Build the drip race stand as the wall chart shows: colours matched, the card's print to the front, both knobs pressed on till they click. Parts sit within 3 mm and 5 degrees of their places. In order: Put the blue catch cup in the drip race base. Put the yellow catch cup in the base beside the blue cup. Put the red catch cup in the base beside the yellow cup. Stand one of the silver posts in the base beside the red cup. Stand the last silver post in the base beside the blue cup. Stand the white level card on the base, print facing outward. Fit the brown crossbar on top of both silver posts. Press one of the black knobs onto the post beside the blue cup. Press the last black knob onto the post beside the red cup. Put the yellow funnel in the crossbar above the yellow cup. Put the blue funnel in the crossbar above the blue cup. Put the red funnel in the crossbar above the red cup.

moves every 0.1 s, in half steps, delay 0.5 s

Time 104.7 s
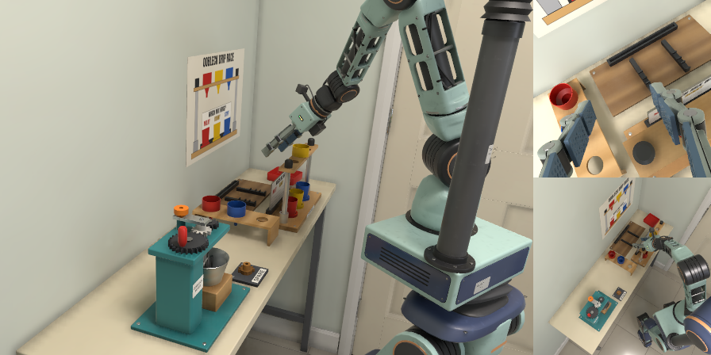C520 R510600574443574537555501583066e564487487

R485560481501486502500
R494532492
R499512498
hold
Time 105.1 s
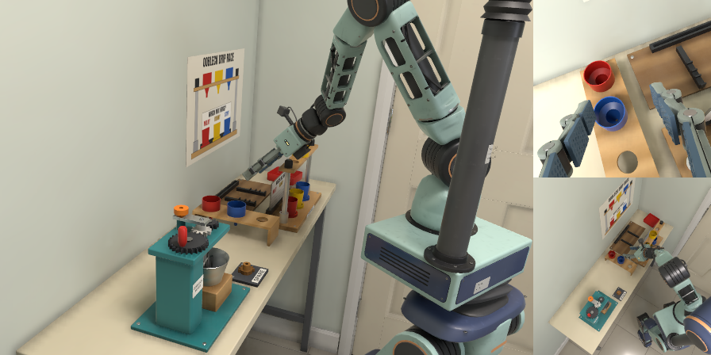C520 R498616560436572527540500592066e544500486

R502498499
R500502500
R490516503
R478532505
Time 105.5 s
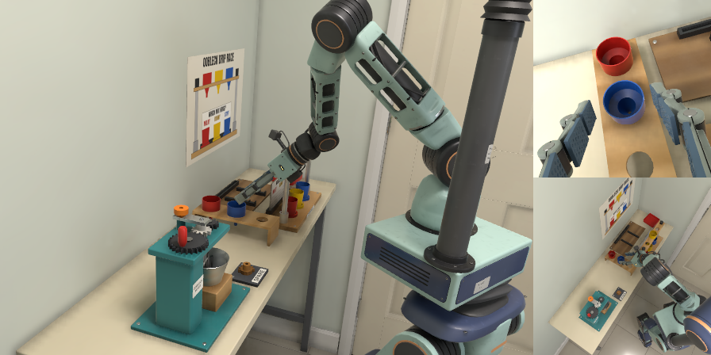C520 R495627557433571523532500595066e537507488

R477538506
R481534508
R487526506
R491514502
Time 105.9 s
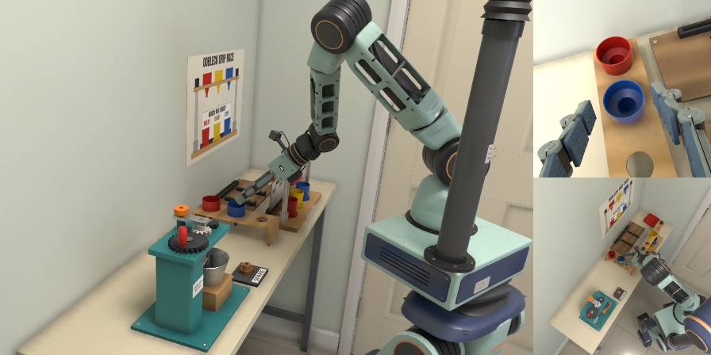C520 R495627557433571523532500595066e537507488

R496506501
hold
hold
hold
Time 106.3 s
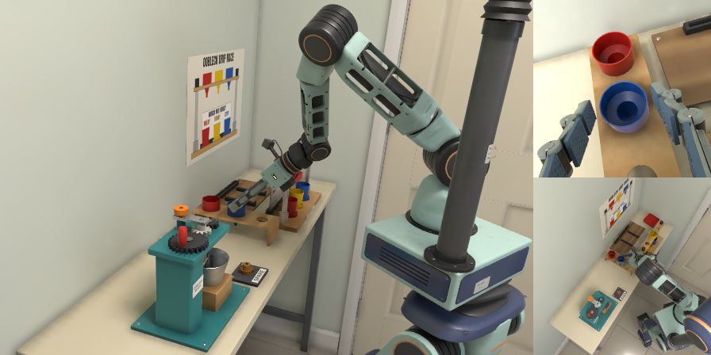C520 R490635558433571522532500595066e530516490

R499500498500500500485
hold
R500500500
hold
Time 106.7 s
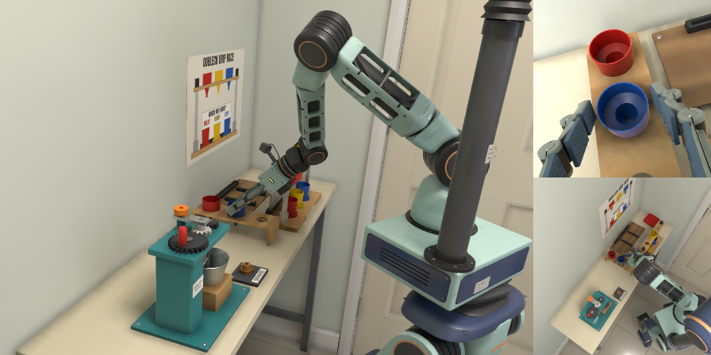C520 R489636559433571523532500595066e529517490

R500486500
R500464500
R503446503
R503438510500504500500
R506436523500510500500
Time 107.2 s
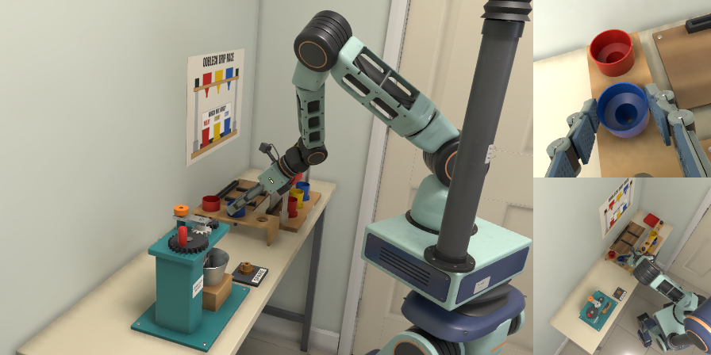C520 R489636559433571523532500595053e529517490

R509436539500516500500e543456493
R513436554500522500500e543462496
R515434565500526500500e544464500
R517434574500530500500
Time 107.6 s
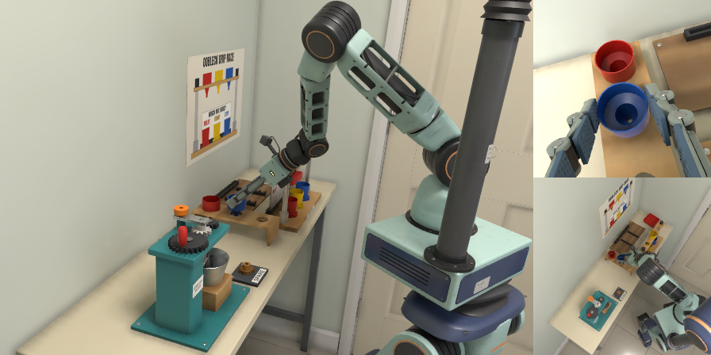C520 R489629559433571523532500595053e534510489

R521438576500530500500
R528442578500532500500
R536446579500534500500
R546454576501536502500
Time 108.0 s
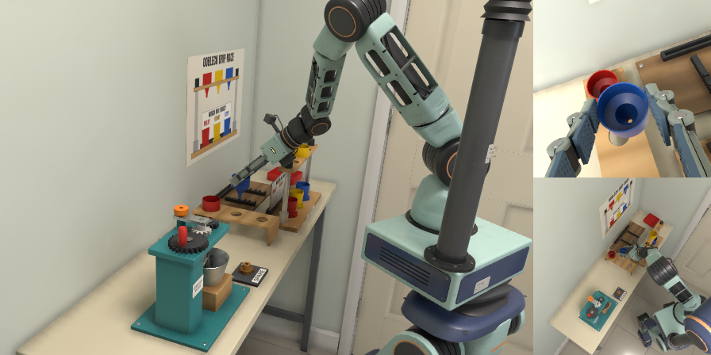C520 R491615567436571530543500590053e544500488

R556462575501536502500e519490510
R564472569500534500500e512494511
R572478565500534500500e507496512
R579484562500534500500e502500512
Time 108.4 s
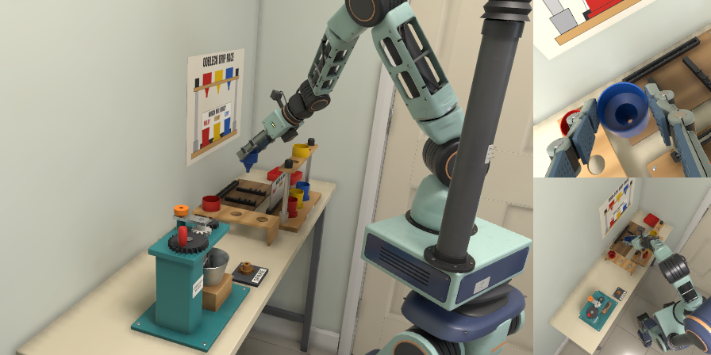C520 R496601583445571544562500578053e553494490

R583490561502534499500
R584496555502532499500
R584500552500532500500
R578500548500530500500
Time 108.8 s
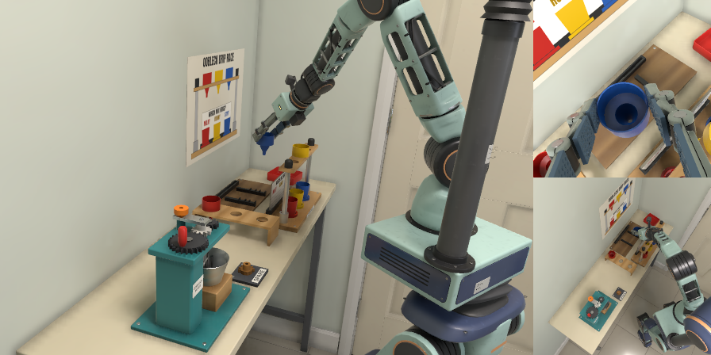C520 R510592602460571558583501556053e558491493

R560500536502522499500
R540500524502514499500
R519500510
R501500502500502500500
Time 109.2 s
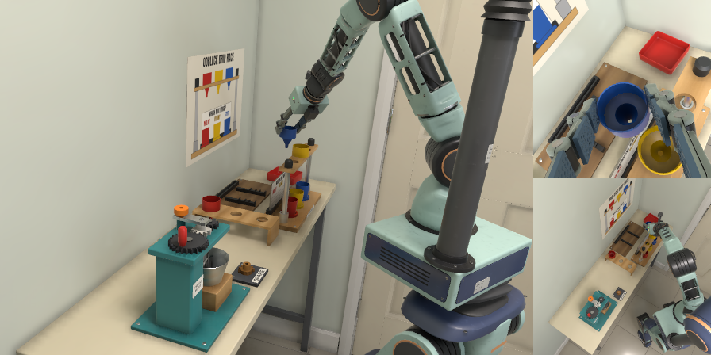C520 R529590615476571566594500534053e556493497

hold
hold
R500514500
R501528502e501504517
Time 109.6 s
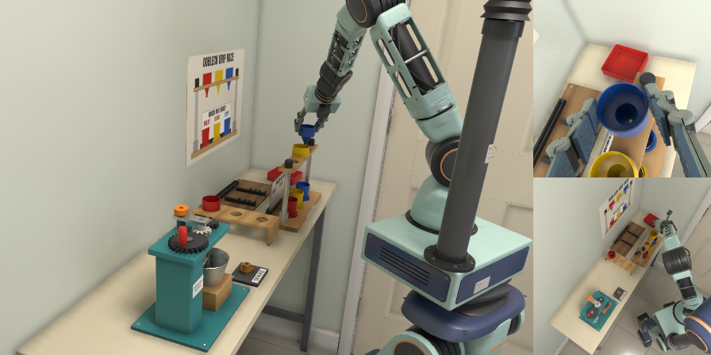C520 R540591622486571569598500520053e553495499

R501542502e499508524
R500548500e488514523
R502538499e477520513
R500524500e477520503
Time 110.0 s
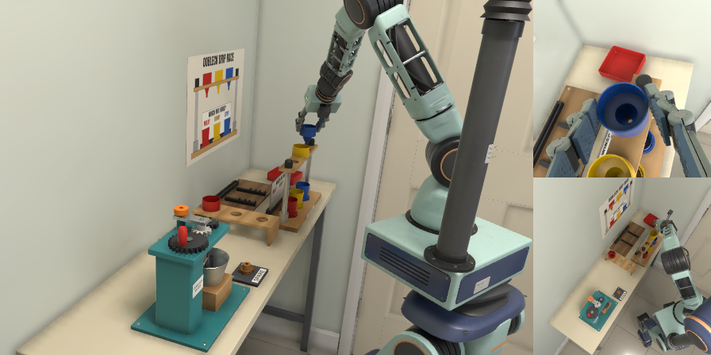C520 R540590622486571569598500520053e552495498

R499514498e483514501
R501508502e490508500
Re496504501
hold
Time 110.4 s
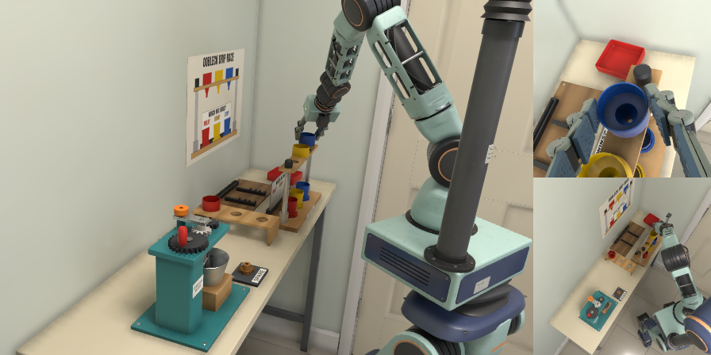C520 R540600622486571569598500520053e550498503

hold
R500500500500500500512
hold
hold
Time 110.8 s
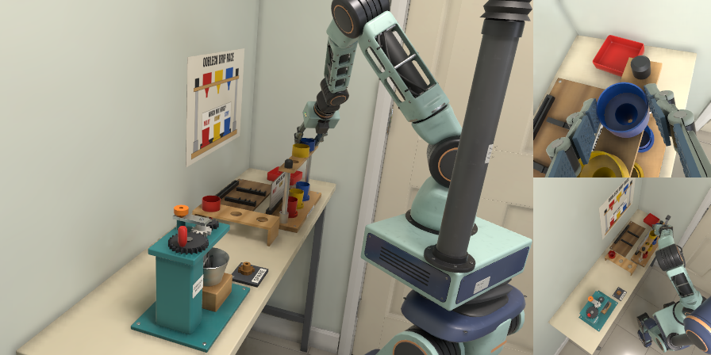C520 R540603622486571569598500520053e548500503

hold
hold
hold
R501478494
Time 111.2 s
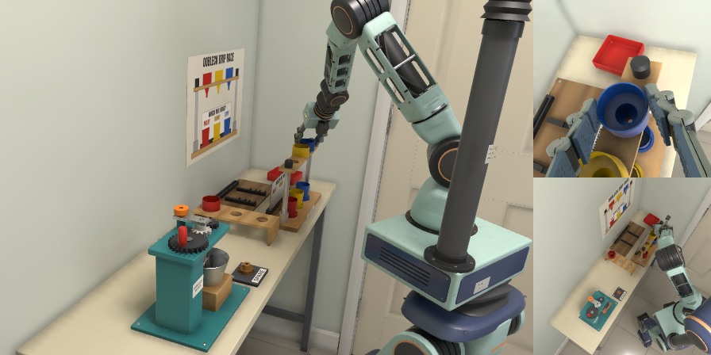C520 R540603622486571569598500520054e547501504

R497454484499498498500
R480452470500490500500e569450480
R456460456501482502500e546464468
R433482441499474498500
R426492434499470498500
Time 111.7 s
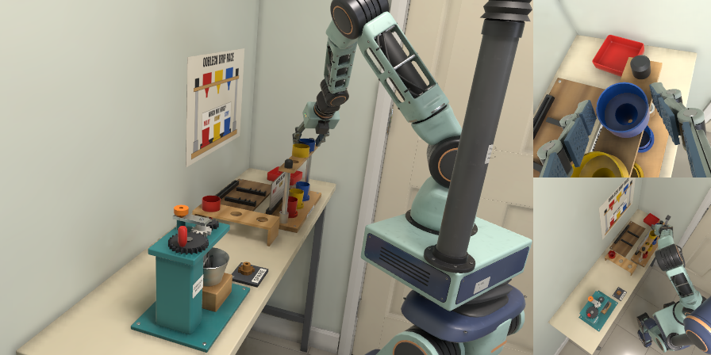C520 R540603622486571569598500520066e547501504

R422502430500466500500
R419508429500466500500
R419518432500466500500
R424528436498466501500
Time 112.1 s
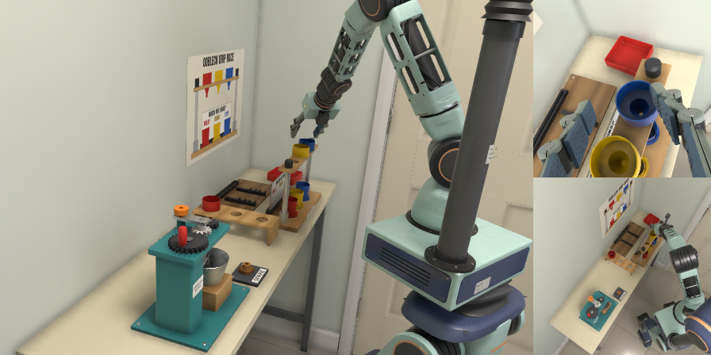C520 R535594616481571568596500527066e560491499

R427536436498466501500
R428544437500466500500e449530482
R428554437500464500500e439538485
R433556441500466500500
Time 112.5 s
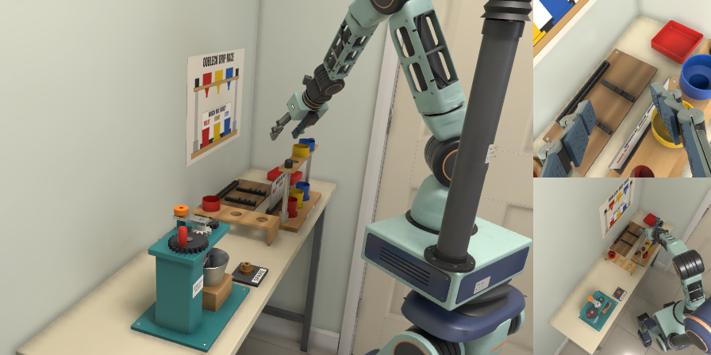C520 R516594599464571561585499552066e561489491

R436560444498466501500
R436564444498466501500
R439564447500468500500
R441562447500468500500
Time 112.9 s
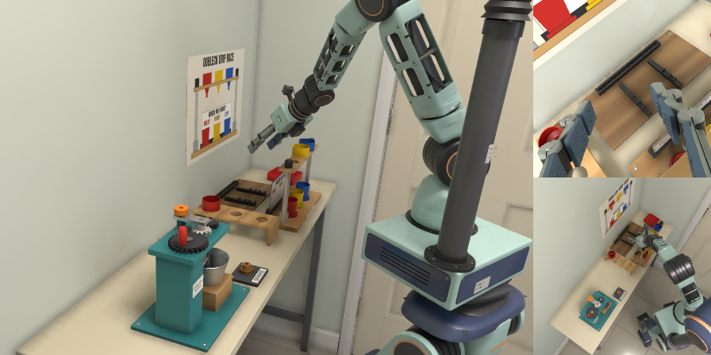C520 R500603585450571549569499572066e551495487

R452552457500474500500
R463538468498480501500
R480520482
hold
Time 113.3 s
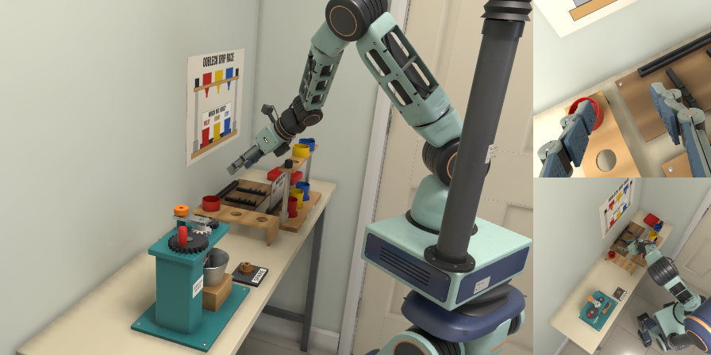C520 R487614574440571536551500586066e542502487

hold
hold
R491516505501500502500e483522498
R481534508
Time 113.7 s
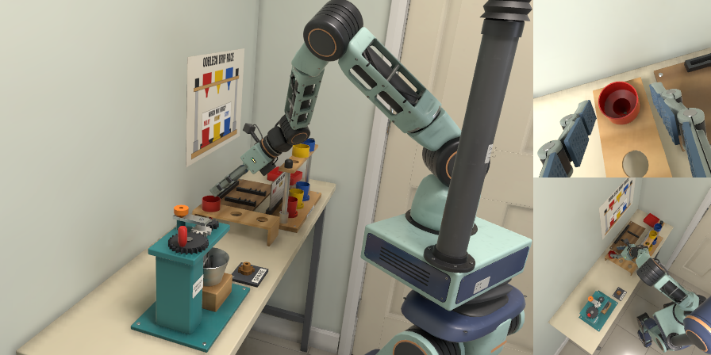C520 R476626563434571523532500595066e532512489

R478540508
R479534506
R485524504
R490516503
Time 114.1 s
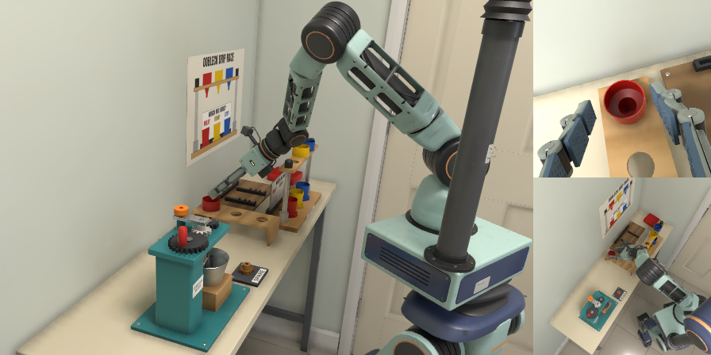C520 R476627563433571523532500595066e532512489

hold
R500502500
hold
hold
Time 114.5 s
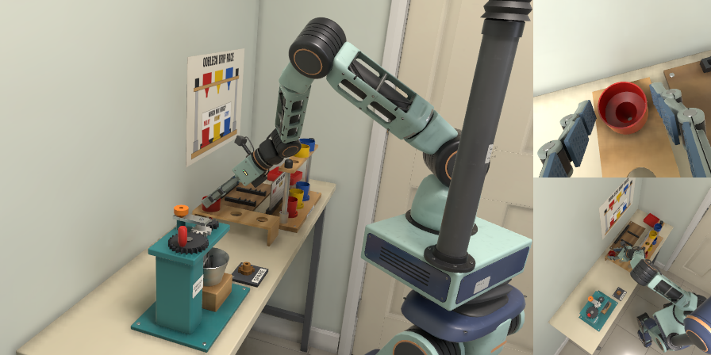C520 R471635565433571523532500595066e526521490

R500500500500500500485
hold
hold
hold
R500496500
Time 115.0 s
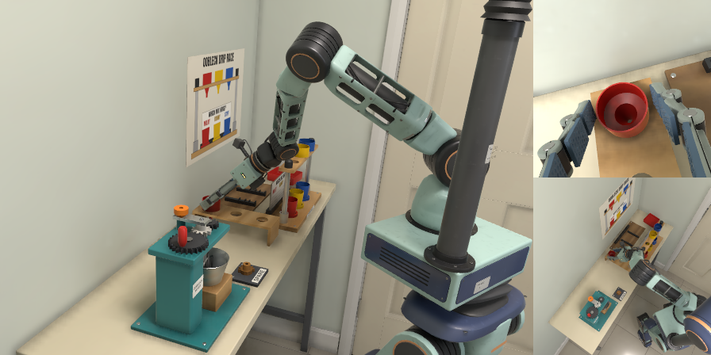C520 R470636565433570523532500595066e526522490

R500476500
R500452500
R507438502
R518436506
